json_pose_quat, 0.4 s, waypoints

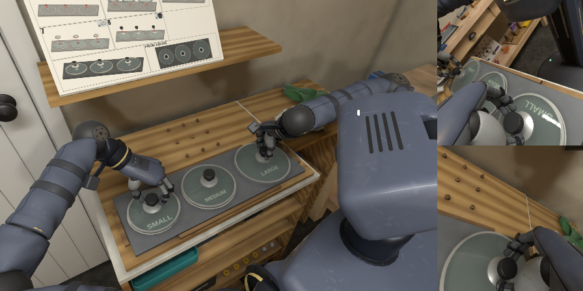R 434 -176 85, 0 0 -100, 93 -37 0, 36, tips 15 21 124, 24 73 126, 6 72 125, -10 40 65, -21 39 59. L 443 193 83, 0 0 -100, 51 86 0, 36, tips 15 -21 124, 24 -72 125, 6 -72 125, -10 -41 64, -22 -39 58. Base. Camera 11 306 671, 59 -43 -68, -54 -84 5
{"right": {"position": [0.434, -0.176, 0.085], "rotation": [0.002, -0.829, -0.559, 0.000], "gripper": 0.036, "thumb": [0.015, 0.021, 0.124], "index": [0.024, 0.073, 0.126], "middle": [0.006, 0.072, 0.125], "ring": [-0.010, 0.040, 0.065], "little": [-0.021, 0.039, 0.059]}, "left": {"position": [0.443, 0.193, 0.083], "rotation": [0.000, -0.262, -0.965, 0.000], "gripper": 0.036, "thumb": [0.015, -0.021, 0.124], "index": [0.024, -0.072, 0.125], "middle": [0.006, -0.072, 0.125], "ring": [-0.010, -0.041, 0.064], "little": [-0.022, -0.039, 0.058]}, "base": [0.000, 0.000, 0.000]}

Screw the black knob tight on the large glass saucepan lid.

{"right": {"position": [0.433, -0.176, 0.084], "rotation": [-0.001, -0.579, -0.815, 0.002], "thumb": [0.014, 0.021, 0.124], "index": [0.024, 0.074, 0.126], "ring": [-0.010, 0.041, 0.065], "little": [-0.021, 0.039, 0.060]}, "left": {"rotation": [-0.002, 0.096, -0.995, -0.001], "gripper": 0.035, "index": [0.024, -0.071, 0.125], "ring": [-0.010, -0.040, 0.065], "little": [-0.021, -0.039, 0.060]}}
